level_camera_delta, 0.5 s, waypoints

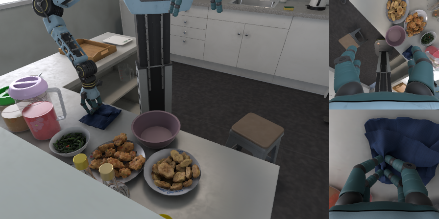R -361 648 871, -9 100 -1, 92 8 -38, 0, tips 18 -8 131, 19 7 132, -19 6 132, -19 -9 132. L 87 143 673, 0 100 0, -96 0 -27, 112, tips 19 66 131, 19 -66 131, -19 -66 131, -19 66 131. Camera 678, 0 60 80, 100 1 0

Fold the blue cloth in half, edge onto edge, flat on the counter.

R502504502501501490501t500528482i500460469m500460468r500540470 L500502500500500500500
